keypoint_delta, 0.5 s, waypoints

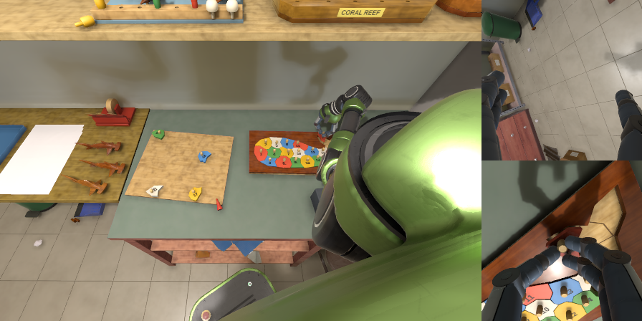R 382 759 668, 6 100 -1, 83 -5 -56, 3, tips 0 -10 146, 12 12 148, -12 7 146. L -530 816 -217, -43 80 43, 68 60 -42, 126, tips 0 75 145, 12 -74 147, -12 -74 147. Base. Head -32 56. Camera 819, 0 83 56, 100 0 0

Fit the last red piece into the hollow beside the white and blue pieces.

R498502501509499495500499498t500502499i500495498m500501500 L500500500500500500500500500 B500500500
